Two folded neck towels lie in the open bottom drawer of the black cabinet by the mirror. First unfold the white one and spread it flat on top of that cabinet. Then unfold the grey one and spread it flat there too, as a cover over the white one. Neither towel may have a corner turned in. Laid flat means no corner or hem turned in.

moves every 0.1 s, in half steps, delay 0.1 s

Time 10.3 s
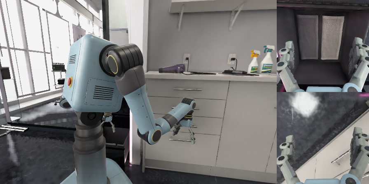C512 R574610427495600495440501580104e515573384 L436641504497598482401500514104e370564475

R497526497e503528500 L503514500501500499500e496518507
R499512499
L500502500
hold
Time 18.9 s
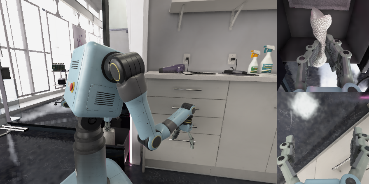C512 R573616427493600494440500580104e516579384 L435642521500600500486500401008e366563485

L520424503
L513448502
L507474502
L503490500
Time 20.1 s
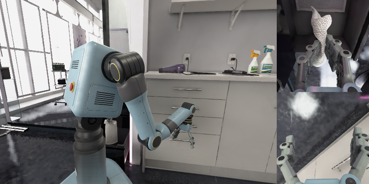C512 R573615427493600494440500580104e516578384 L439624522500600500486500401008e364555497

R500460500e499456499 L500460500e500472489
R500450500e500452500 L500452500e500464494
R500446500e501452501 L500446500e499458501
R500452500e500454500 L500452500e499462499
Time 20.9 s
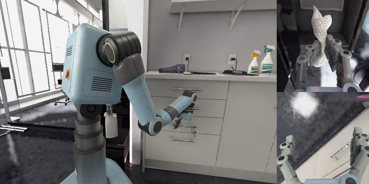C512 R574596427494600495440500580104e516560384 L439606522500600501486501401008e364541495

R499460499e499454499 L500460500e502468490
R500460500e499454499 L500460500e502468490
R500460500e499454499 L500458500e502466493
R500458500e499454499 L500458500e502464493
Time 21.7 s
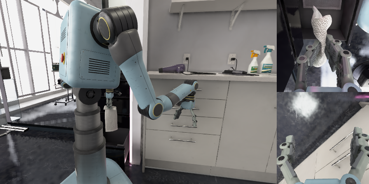C512 R574579427494600495440500580104e515540384 L439588522500600501486501401008e365527491

R499458499e499454499 L500458500e502464493
R499458499e499454499 L500458500e502462493
R499458499e499454499 L500460500e502464493
R500458500e500454500 L499458499e500464494
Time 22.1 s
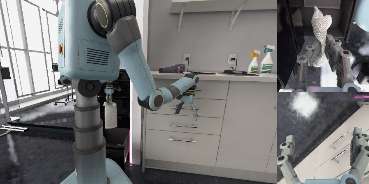C512 R573571427494600495440500580104e515530383 L439579522500600501486501401008e365520490

R500458500e500454500 L499458499e502462496
R500458500e500454500 L500458500e502462496
R499460499e500454500 L500460500e503464494
R499462499e500454500 L500460500e503464494
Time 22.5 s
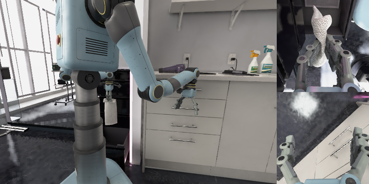C512 R573562427494600495440500580104e515521383 L439571522500600501486501401008e366512489

R500466500e499454499 L499466499e505466490
R500474500499500501500e500460500 L499474499e505472490
R499486499e500476500 L499486499e503484494
Re499492499 L500494500500498500500e501494499
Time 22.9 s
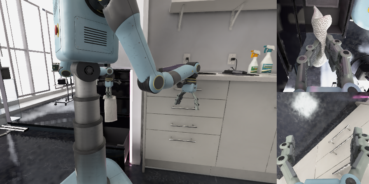C512 R573555427493600494440500580104e515511383 L439564522500600501486501401008e367504487

hold
hold
hold
hold
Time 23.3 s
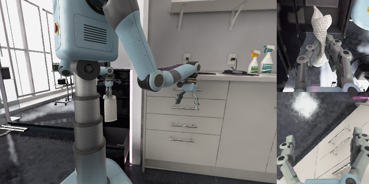C512 R573555427493600494440500580104e514511383 L439563522500600500487500401008e367504487

R500496500 L500496500
R500488500e500492500 L500490500e500492500
R500478500e499480499 L500480500e501482499
R500468500e499468499 L500468500e500472497
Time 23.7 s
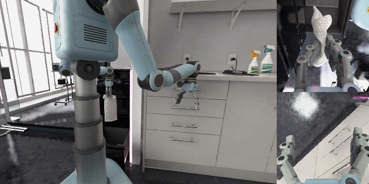C512 R573554427493600494440500580104e515510383 L439563522500600500487500401008e367504487

R500462500e499460499 L499460499e500464497
R500454500e499456499 L499454499e500458500
R500446500e500454500 L500446500e498456504
R500448500e500456500 L500448500e500456503
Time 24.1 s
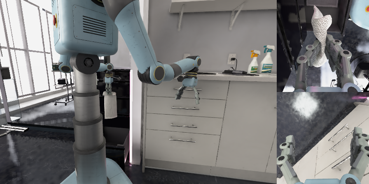C512 R573544427493600494440500580104e515500383 L439553522500600500487500401008e366494487

R500454500e499456499 L500454500e500460500
R499458499500500500500e499458499 L500458500e500460497
R499460499e499458499 L500460500e502462496
R500460500e499458499 L500460500e502462496
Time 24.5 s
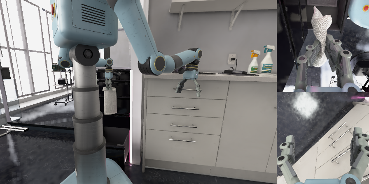C512 R573536427493600494440500580104e515493383 L439544522500600500487500401008e366487487

R500460500e499458499 L500460500e502462496
R500456500e500456500 L500456500e501460499
R500458500e499456499 L499458499e500460497
R500460500e499458499 L499460499e502460496
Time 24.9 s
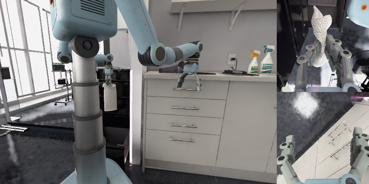C512 R573527427493600494440500580104e515484383 L439536522500600500487500401008e367479487

R499458499e499458499 L499458499e500460497
R499458499e499458499 L500458500e501460499
R500458500e500458500 L500456500e501460499
R500460500e500458500 L500458500e501460499
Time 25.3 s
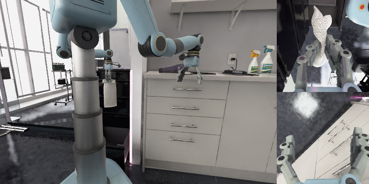C512 R573518427493600495440500580104e514475383 L439527522500600500487500401008e367471486

R500458500e500458500 L500458500e501460499
R499458499e499458499 L500458500e501460499
R499458499e499458499 L500458500e501460499
R500458500e500458500 L499458499e500458500
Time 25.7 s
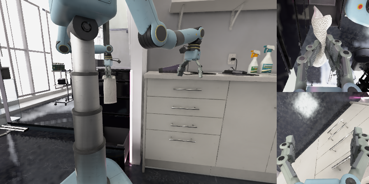C512 R573510427493600494440500580104e514466383 L439518522500600500487500401008e367462486

R500460500e500458500 L499460499e500460497
R500460500e500458500 L500460500e501460499
R500458500e500458500 L500458500e501460499
R500458500e500458500 L500458500e500458500
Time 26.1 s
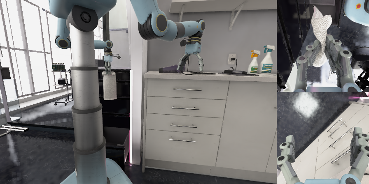C512 R573501427493600494440500580104e514457383 L439510522500600500487500401008e367453486

R500464500e499458499 L499462499e502460496
R499472499e499460499 L499472499e504466493
R499482499e499474499 L500482500e503478494
hold
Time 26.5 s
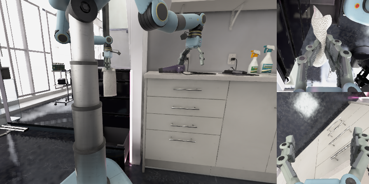C512 R573494427493600494440500580104e514448383 L439502522500600500487500401008e367445485

hold
hold
hold
hold
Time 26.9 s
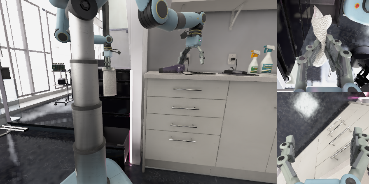C512 R573493427493600494440500580104e514447383 L439502522500600500487500401008e368444485

hold
hold
hold
L500496500
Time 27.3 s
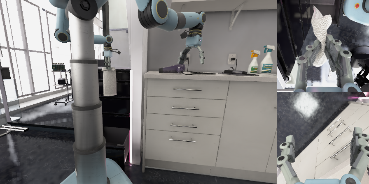C512 R573493427493600494440500580104e514447383 L439502522500600500487500401008e368444485

L500482503
L501462507503500500500
L502436514506500500500
L504414519506500500500
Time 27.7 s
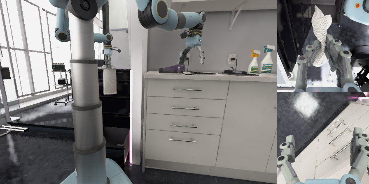C512 R573493427493600494440500580104e514447383 L439494523500600502486502401008e366441489

L504398521506500500500
L503392524506500497500
L505392528507500499500
L506394533507500499500
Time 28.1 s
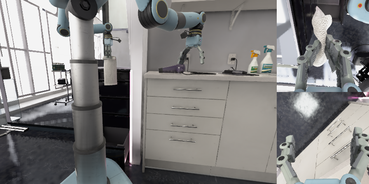C512 R573493427493600494440500580104e514447383 L440475528501600506486507401008e363430501

L509394541
L508398547503500500500
L508400553
L507402557504500499500
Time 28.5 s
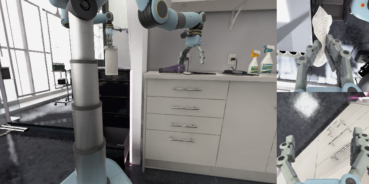C512 R573493427493600494440500580104e514447383 L441454536501600509486509401008e362412517

L505406564
L500418571504500499500
L491442587507500499500
L482464601510500499500
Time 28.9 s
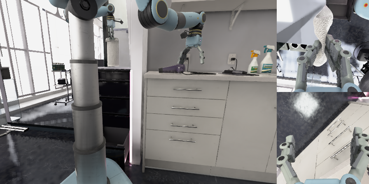C512 R573493427493600494440500580104e514447383 L442435550502599511486511402008e366402524

L477482610511500500500
L474490612513500499500
L474494612513500499500
L474494612513500499500
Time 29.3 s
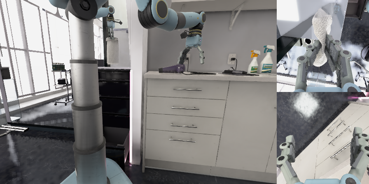C512 R573493427493600494440500580104e514447383 L437432572503599516486517402008e369401525

L479498613514500500500
L485502613517500501500
L492508614521498499500
L498510615523498498500
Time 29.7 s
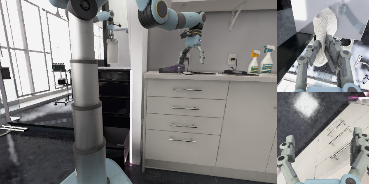C512 R573493427493600494440500580104e514447383 L433431596504597524486524404008e379406528

L500512615524500499500
L502514608524500499500
L502528581518500499500
L498542545511500500500
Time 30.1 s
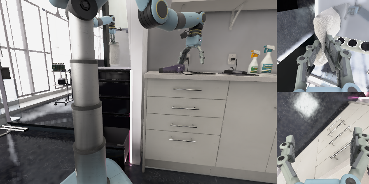C512 R573493427493600494440500580104e514447383 L434435620506593537487538408008e396408531

L494554500504500502500
L491560464497500500500
L492564445490502501500
L491564437487502501500
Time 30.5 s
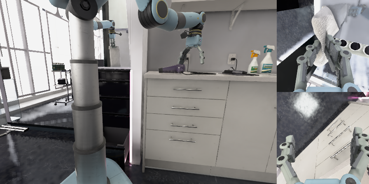C512 R573493427493600494440500580104e514447383 L433447615505593536487536408008e391413527

L491566435486500502500
L489568433484500501500
L489568433484500501500
L489566433484500501500
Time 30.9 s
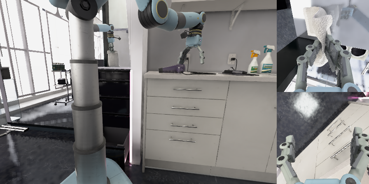C512 R573493427493600494440500580104e514447383 L431460604504596528486529405008e383416524

L489564433484500501500
L491564437483500502500
L492562442483500502500
L493558446484500501500
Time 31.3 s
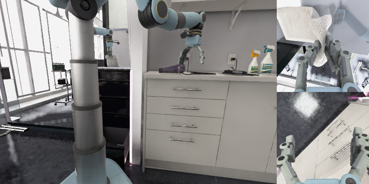C512 R573493427493600494440500580104e514447383 L429473590502598518486518403008e376419519

L492556450486500502500
L492556450483500502500
L492556450483500502500
L492552453486500502510
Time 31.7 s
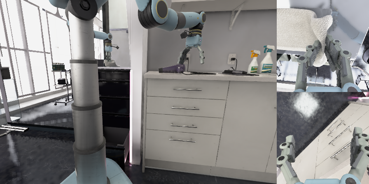C512 R573493427493600494440500580104e514447383 L428485580501600507486507401008e375424515

L494540462489500502500
L495524472492500500519
L496508479
L496500481499500501531
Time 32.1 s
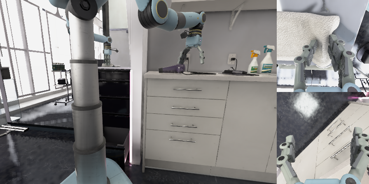C512 R573493427493600494440500580104e514447383 L427493572500600500486500401032e374427512

L498498483
L498496486
L499498490
hold
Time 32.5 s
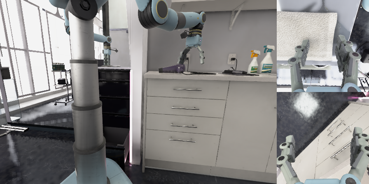C512 R573493427493600494440500580104e514447383 L426493569500600500486500401055e371427511

hold
hold
L501482501499510499500
L500466506499520499496
L497458514501532499500
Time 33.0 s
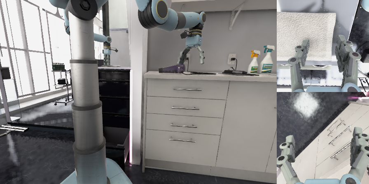C512 R573493427493600494440500580104e514447383 L426492569500600500483500401056e371426512

L493460525501542499497
L493474531502550496500
L492488535503556492500
L489498538505560490500
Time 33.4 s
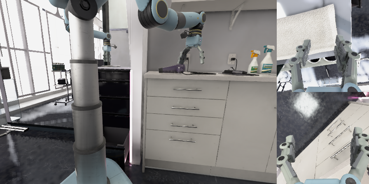C512 R573493427493600494440500580104e514447383 L425484574502600501456501410051e370421515

L487500545505560490500
L487504548505560490497
L487504548504560493500
L486504546506560492500
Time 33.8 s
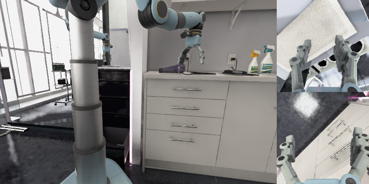C512 R573493427493600495440500580104e514447383 L423484583510600501422508438048e372419517

L487502545506560492500
L487504539506558492500
L489508532504556493500
L489522532506550495500
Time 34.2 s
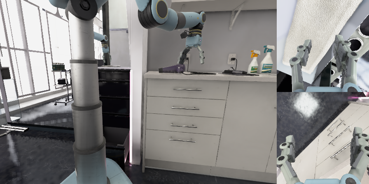C512 R573493427493600494440500580104e514447383 L420485593517598498403517481048e381419521

L489532535507542496500
L492538527506532497500
L494534517504524499500
L496520507
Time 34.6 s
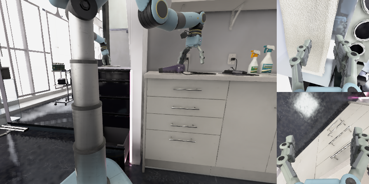C512 R573493427493600494440500580104e514447383 L419491599521598496403521508048e391418525

L499506501503504500500
hold
L500500500501500501500
hold
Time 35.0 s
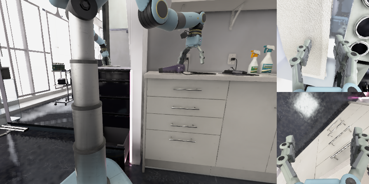C512 R573493427493600494440500580104e514447383 L418494600521598497403521514048e394417526

hold
hold
L500502497
L501504499
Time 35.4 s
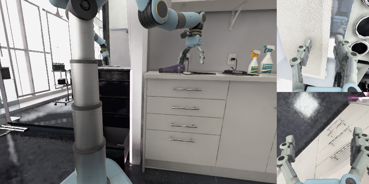C512 R573493427493600494440500580104e514447383 L418494600520598497403521514048e395417526

L504506499
L504508499
L503508497
L500508497
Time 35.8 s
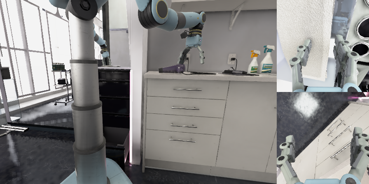C512 R573493427493600494440500580104e514447383 L419495600520598497403521514048e396417526

L499500499
hold
hold
hold
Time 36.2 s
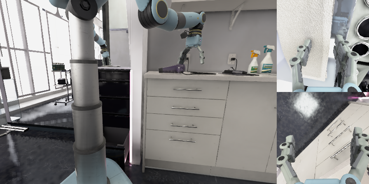C512 R573493427493600494440500580104e514447383 L419495600520598497403521514048e396418526

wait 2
L501494499
L501490499
L503492500
L504498499500500500489
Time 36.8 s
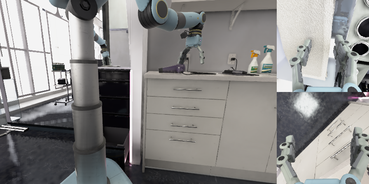C512 R573493427493600494440500580104e514447383 L419494600520598497403520514048e395418525

L507500499
L509500497500500500482
L509502497
L507502499500500500486
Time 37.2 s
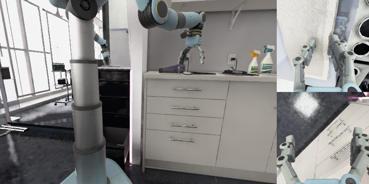C512 R573493427493600494440500580104e514447383 L421494600520598497403520514027e395418525

L507502499
L507502499500500500480
L506502497
L504500499
